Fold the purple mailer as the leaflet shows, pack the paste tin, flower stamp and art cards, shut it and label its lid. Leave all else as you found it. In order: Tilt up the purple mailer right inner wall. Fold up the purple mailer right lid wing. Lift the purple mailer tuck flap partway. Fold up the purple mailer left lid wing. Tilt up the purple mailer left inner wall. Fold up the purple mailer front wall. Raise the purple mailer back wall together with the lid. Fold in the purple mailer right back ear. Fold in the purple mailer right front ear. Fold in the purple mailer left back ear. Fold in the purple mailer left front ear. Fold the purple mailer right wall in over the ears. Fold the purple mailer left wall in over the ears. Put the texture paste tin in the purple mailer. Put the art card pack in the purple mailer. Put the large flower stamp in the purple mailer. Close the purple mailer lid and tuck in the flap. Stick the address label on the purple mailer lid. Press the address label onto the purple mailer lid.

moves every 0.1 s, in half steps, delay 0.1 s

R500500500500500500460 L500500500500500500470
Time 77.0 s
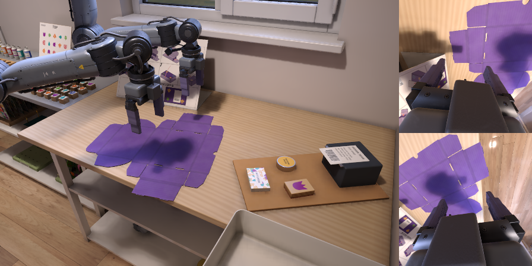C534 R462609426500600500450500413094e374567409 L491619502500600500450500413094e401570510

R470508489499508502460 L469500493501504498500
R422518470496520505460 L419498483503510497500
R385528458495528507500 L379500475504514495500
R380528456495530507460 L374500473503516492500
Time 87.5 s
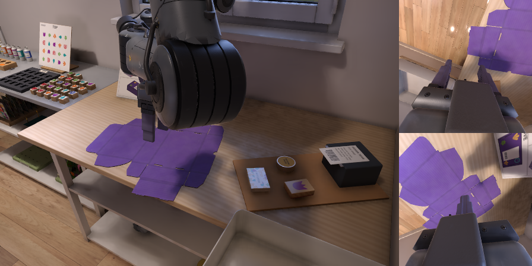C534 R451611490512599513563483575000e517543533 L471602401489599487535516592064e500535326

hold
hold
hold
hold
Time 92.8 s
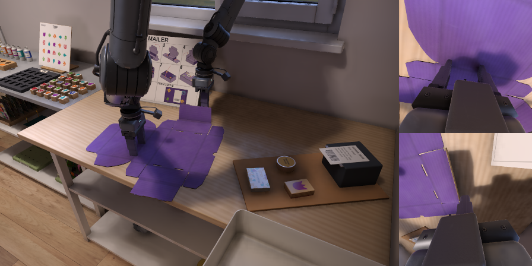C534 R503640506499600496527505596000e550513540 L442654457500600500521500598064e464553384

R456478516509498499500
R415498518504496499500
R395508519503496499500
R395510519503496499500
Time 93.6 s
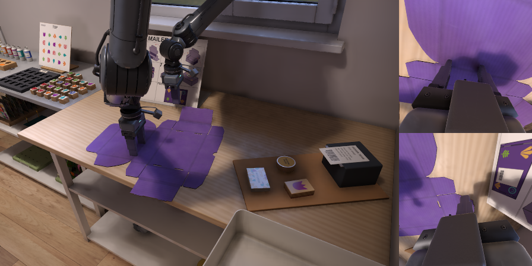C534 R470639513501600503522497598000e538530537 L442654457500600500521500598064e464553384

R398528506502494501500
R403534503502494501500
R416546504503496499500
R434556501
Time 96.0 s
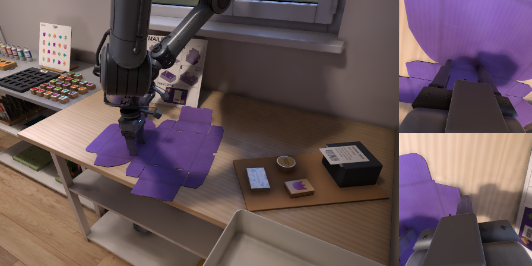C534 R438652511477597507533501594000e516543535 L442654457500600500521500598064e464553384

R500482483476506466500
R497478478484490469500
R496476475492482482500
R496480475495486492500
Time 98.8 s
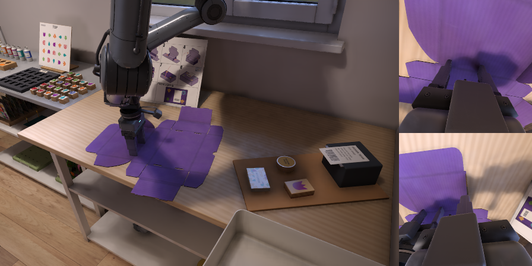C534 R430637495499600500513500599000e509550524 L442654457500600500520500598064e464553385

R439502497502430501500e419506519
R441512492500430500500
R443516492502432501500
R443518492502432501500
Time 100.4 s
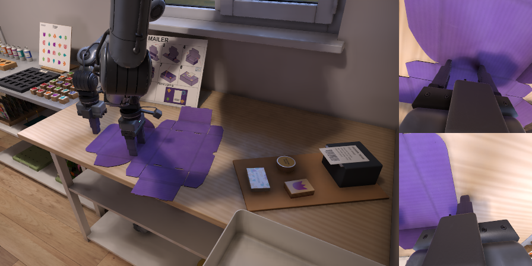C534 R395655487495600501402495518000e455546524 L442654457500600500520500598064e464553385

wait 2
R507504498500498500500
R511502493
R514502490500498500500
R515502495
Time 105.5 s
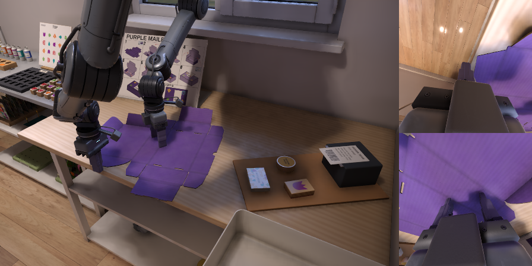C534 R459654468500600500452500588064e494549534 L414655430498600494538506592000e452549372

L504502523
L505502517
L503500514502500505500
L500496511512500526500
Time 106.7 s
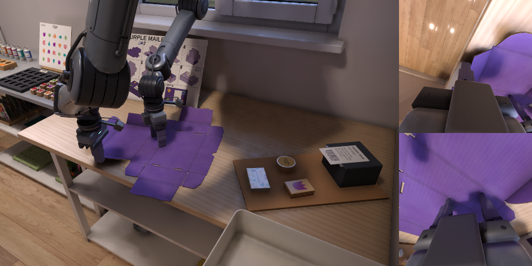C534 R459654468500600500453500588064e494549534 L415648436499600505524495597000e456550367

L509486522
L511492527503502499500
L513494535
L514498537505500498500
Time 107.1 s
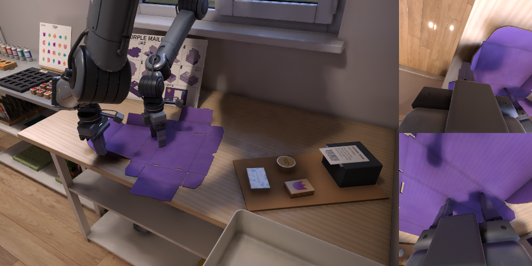C534 R459654468500600500453500588064e494549534 L417645441501600505528495596000e456550372

L513500535
L511504529504500499500
L509508527504500499500
L508514524
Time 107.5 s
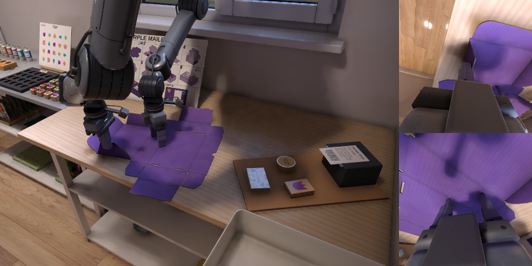C534 R459654468500600500453500588064e494549534 L420645449502600509528491595000e456551377

L509518522503500499500
L506522519505500498500
L505524515
L503528510503500499500
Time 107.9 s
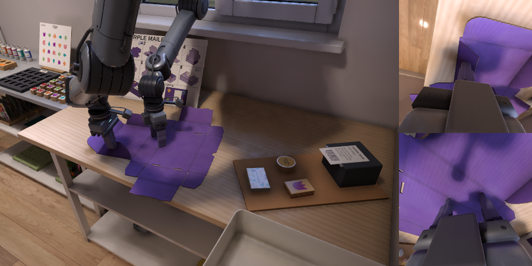C534 R459654468500600500453500588064e494549534 L421650454504599511528488595000e455550382

L502528505504500499500
L502516501
L499502496
L498480489
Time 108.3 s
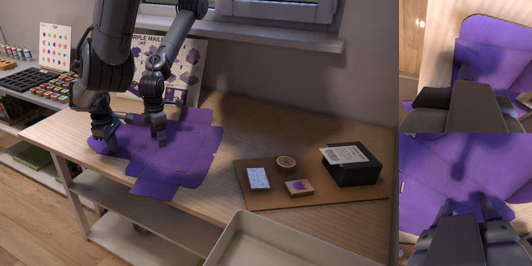C534 R459654468500600500453500588064e494549534 L421653455504599514528486595000e455550383

L496458482e503502469
L494452475493500502500e502500471
L492452474486500503500e504500484
L493454478481500506500e504502495
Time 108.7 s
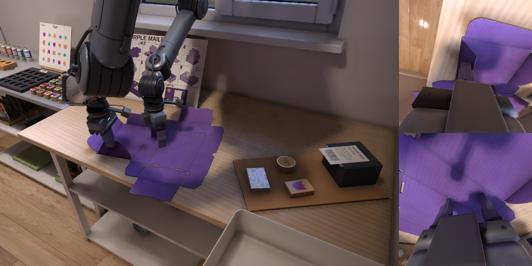C534 R459654468500600500453500588064e494549534 L420645451503599510528490595000e455550378

L500458481482500504500e508504501
L529468466489502502500
L557480442495504502500
L565498421496504501500
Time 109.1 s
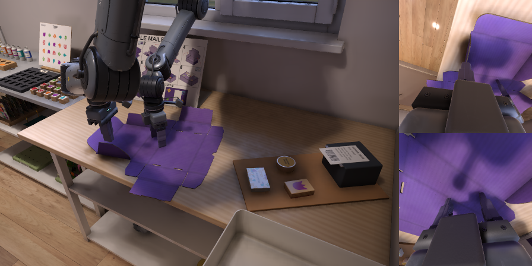C534 R459654468500600500453500588064e494549534 L424636445500600500529500596000e459552376

L557512412496504501500
L552518408497504501500
L552518408498506499500
L550518410498506499500e514472414
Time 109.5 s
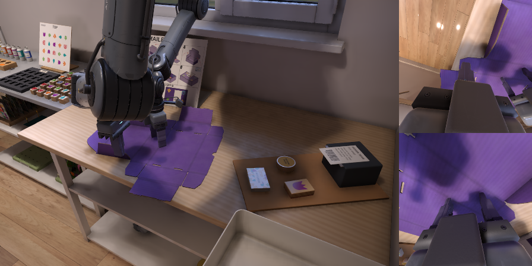C534 R459654468500600500453500588064e494549534 L438639424499600497533503594000e469550353

L550520410497504501500e507466415
L547522406497504501500
L542530409498506499500
L529548421498504499500
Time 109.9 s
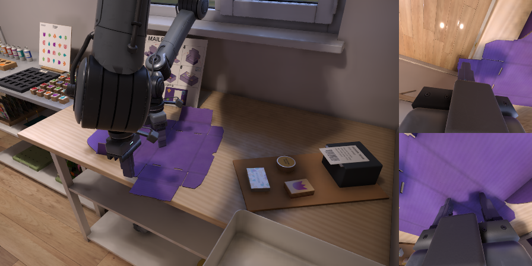C534 R459654468500600500453500588064e494549534 L448644404498600496537505593000e471542335

L518560438
L507546464499502502500
L500526487
L500514500500500500500
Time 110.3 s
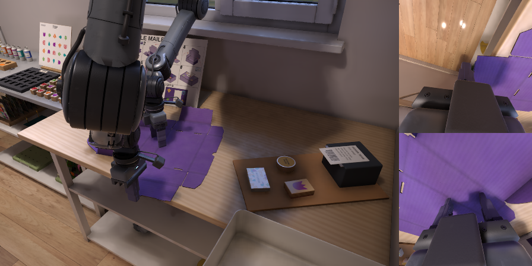C534 R459654468500600500453500588064e494549534 L450654395498600495538505592000e471541333

L500510500
hold
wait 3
L501500496
L502500494
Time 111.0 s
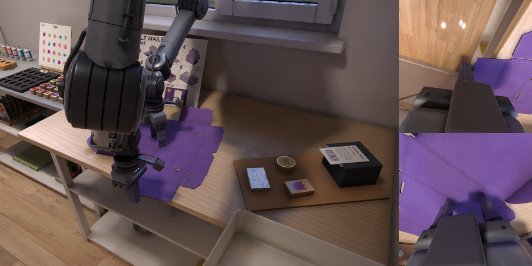C534 R459654468500600500453500588064e494549534 L450655396498600495538505592000e471541334

hold
hold
hold
L501496504500502500500
L500494511
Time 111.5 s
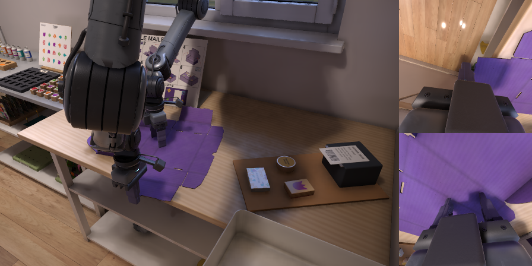C534 R459654468500600500453500588064e494549534 L450655395498600495538505592000e471541334

L500496511
L503498510
L504500508
L503500510501500503500e491500501
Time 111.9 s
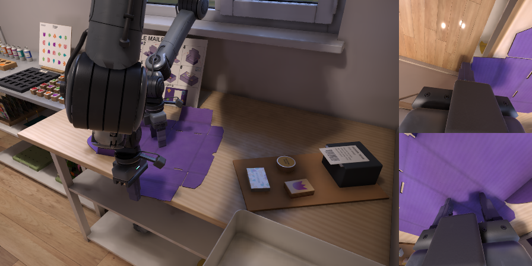C534 R459654468500600500453500588064e494549534 L451655398498600495539505592000e471542335

L503496510508502518500e481486482
L503490510516502533500e484476467
L505484510522496533500e496478471
L507480511522478516500e513486477
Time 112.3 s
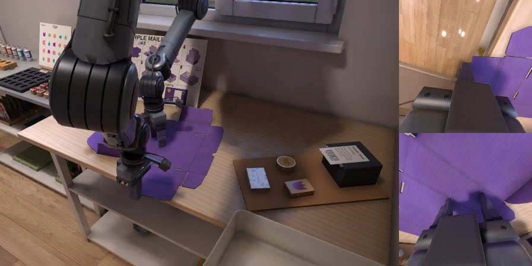C534 R459654468500600500453500588064e494549534 L451654398481598501537506593000e468538330

L509478512518468496500e519490482
L508480513510478478500e510496491
L507482517502494465500
R502518501500500500500 L505476521499508468500
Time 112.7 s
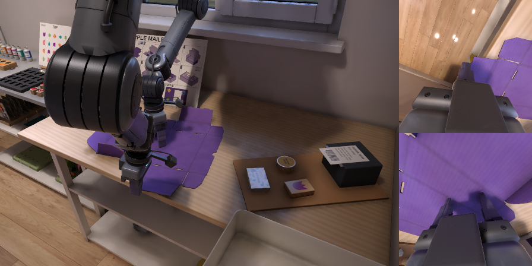C534 R459654468500600500453500588064e494549534 L452649399487599506521497598000e470537328

L506470525497516478500
L506476530500514489500
L507482532501506496500
L510486536
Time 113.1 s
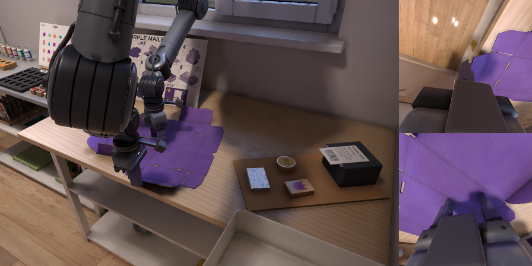C534 R459654468500600500453500588064e494549534 L453644403501600504529496596000e469539331

L511492540506500500500
L512498543507500498500
L512498536505500498500
L512500536505500498500
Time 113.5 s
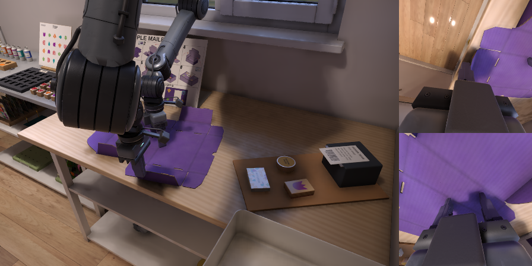C534 R459654468500600500453500588064e494549534 L455642410502600506529493595000e469541333

L510504531505500498500
L502502505e494498500
L492496474
L488490457496500501500
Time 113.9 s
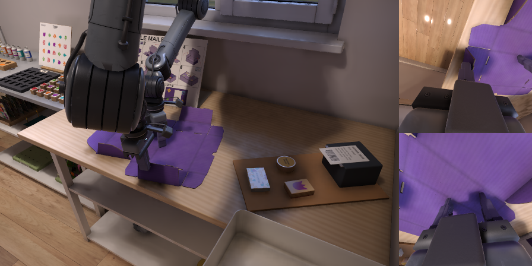C534 R459654468500600500453500588064e494549534 L456642416503599510529490595000e469542336

L490486458490500503500
L492474469488500504500
L498466482488502504500
L531476503492520504500
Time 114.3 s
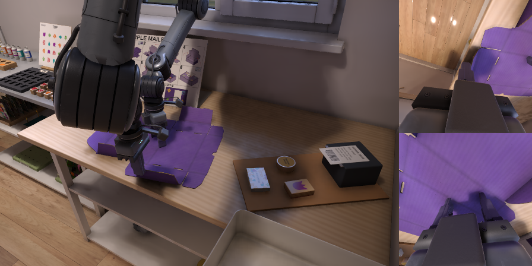C534 R459654468500600500453500588064e494549534 L454637407501600503529497596000e469539332

L572496520496540501500e489504507
L592508529499550497500e482506515
L593508532501552498500e480508520
L595508530501552498500e477512528
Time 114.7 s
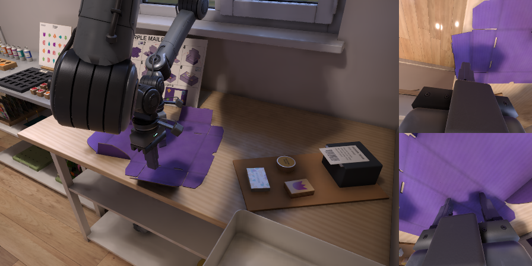C534 R459654468500600500453500588064e494549534 L469636412501600500556499583000e466541334

L597508531501554498500
L595510532501554496500
L595510532501552496500
L588510540501552498500
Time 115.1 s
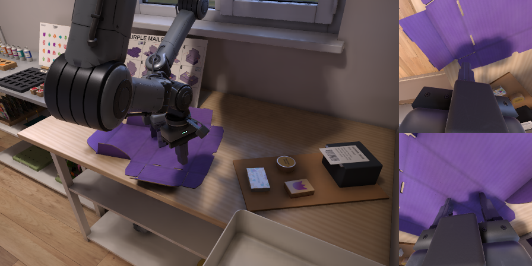C534 R459654468500600500453500588064e494549534 L490639419503600500585498553000e462545345

L582514551501552498500
L570518566501552496500e508532594
L557520576501552496500
L548520584501552498500
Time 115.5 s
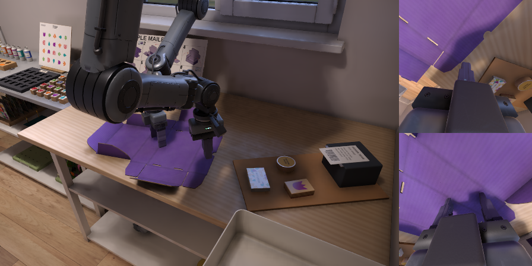C534 R459654468500600500453500588064e494549534 L507642432504600500599496516000e463552365

L548522584501552498500
L541536574501538498500
L530550558501520498500
L518544532501508498500
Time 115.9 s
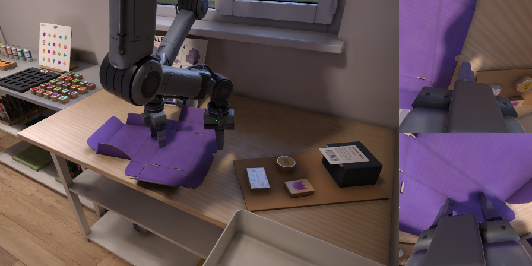C534 R459654468500600500453500588064e494549534 L517649449505600499598495483000e470554387

L507526511500502500500
L501516498
L501510496
L501506496
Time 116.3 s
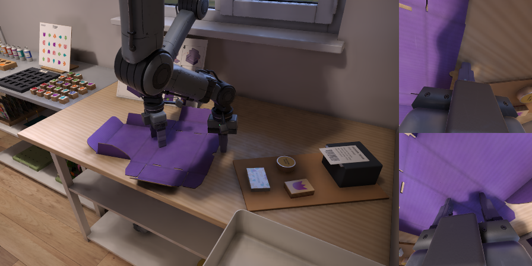C534 R459654468500600500453500588064e494549534 L518655452505600499598495481000e472554391

hold
hold
L494504500
L486502503
L483502507
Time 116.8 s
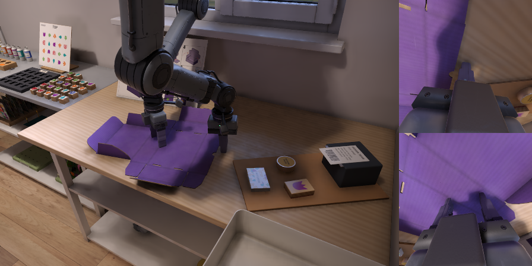C534 R459654468500600500453500588064e494549534 L518655452505600499598495481000e472554391

L483502505
L486502503500498500500
L484500503504498499500
L486494503527498501500
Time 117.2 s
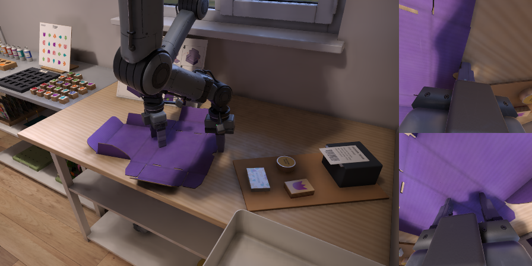C534 R459654468500600500453500588064e494549534 L515655454506600499598494481000e470554390

L491486501549500505500
L488480498539518514500
L487478495517532523500e470490502
L487478500489522530500e521506506
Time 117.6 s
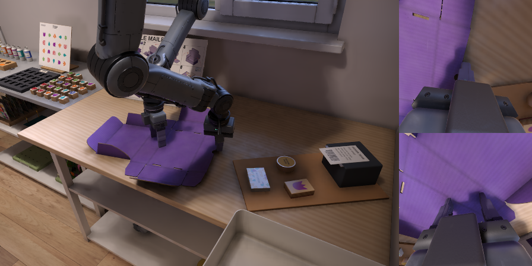C534 R459654468500600500453500588064e494549534 L514652454503597523597503475000e459551387

L485478501469504531500e554514515
R504518501 L481474506471490521500
L474470508481482510500
L469474510492486505500
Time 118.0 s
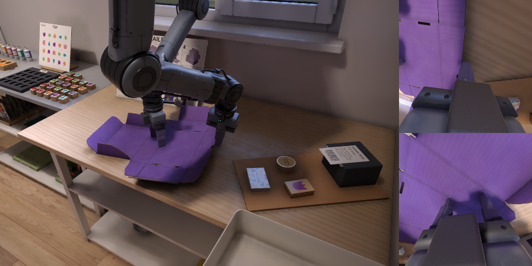C534 R458654468501600499453502588064e494549534 L513647454486599507593516468000e468554387

L464482510
L457488512
L453490513502500501500
L453494513
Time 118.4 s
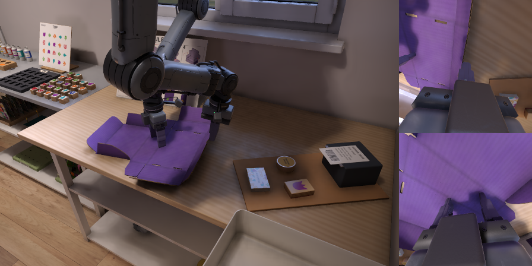C534 R458654468500600500453500588064e494549534 L507643456484599504594516471000e467554386

L453500513500500500500
L456506510
L459510508
L461516507500500500500
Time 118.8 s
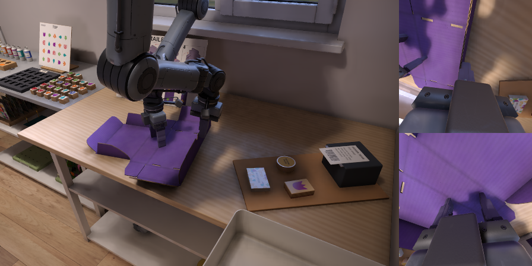C534 R458654468500600500453500588064e494549534 L499642458485599505595515471000e465553384

L466522507499500497500
L469528504
L476530502
L485520499
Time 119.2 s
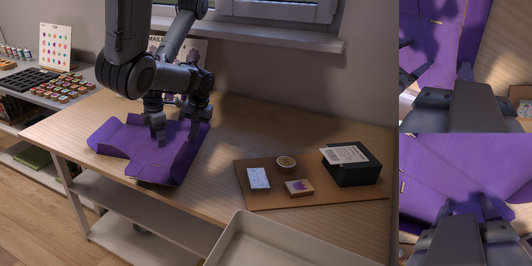C534 R458654468500600500453500588064e494549534 L491647461486599504595514471000e464553386

L495510496
L511492493
L528472487499498497500
L540462485496498492500
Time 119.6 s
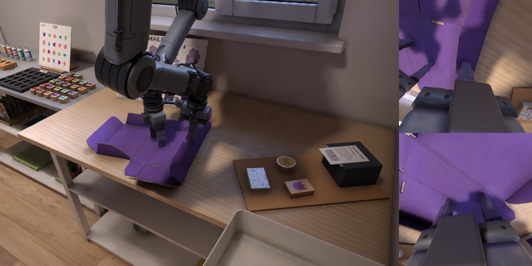C534 R458654468500600500453500588064e494549534 L492645460486599504595514471000e465553384

L539460486495500485500
L529460491495500483500
R504512501 L512466491495496483540
R504488501 L488480487492472487540
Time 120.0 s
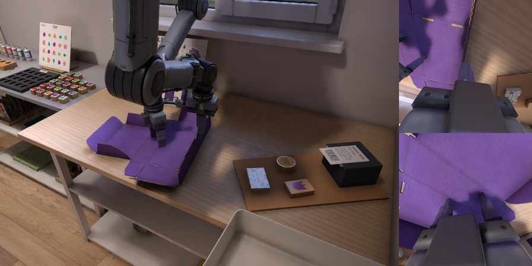C534 R458654468500600500453500588064e494549534 L499638458496600501596505471000e471555379

R505462508500496500460 L466492481488448491540
R510458542502476501460e496474552 L458498481488438493540
R516472580504454501460 L456500480489436496540
R516480597504444501460 L457500482489436496540
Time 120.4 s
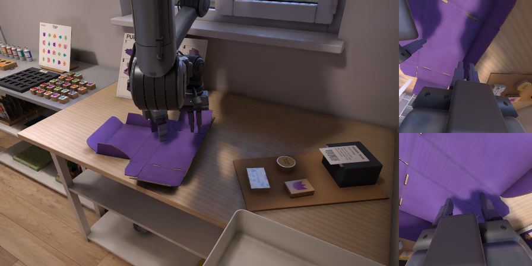C534 R461648474499600501442499582055e493544545 L492635454506600493599495510028e485555372

R513484594504442501460 L460502481488436493535
R483496583503442503467 L463508478488436493500
R453510570503446503500 L468516476487436495500
R438532548504454501500 L484526475487436495500
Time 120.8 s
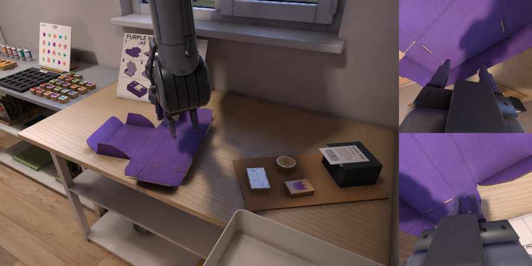C534 R461645492497600503416496553024e489536557 L485635451514598490586493551070e493555372

R445548529503464499500 L502536477489436496500
R469542510500480500500 L514542479489436496500
R490524503 L516544486489440494500
R502514501 L513544492491456495500
